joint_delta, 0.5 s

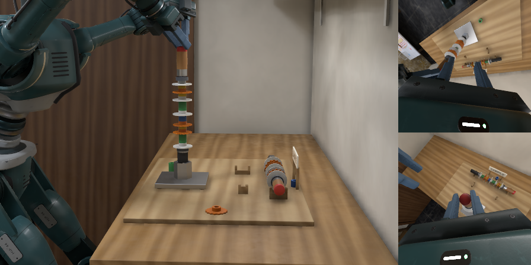R joints 131 34 -103 115 -84 50 42, 448 8 402, 50 50 -71, 71 -70 0, 27. L joints 110 46 -75 99 -62 97 -158, 425 143 416, 6 -35 -93, 65 72 -23, 46. Torso joints 359. Base. Camera 608 -1625 453, -7 98 -18, 100 7 0

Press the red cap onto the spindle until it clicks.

R502499502499502504498519 L500500500501500500500500 B500500500
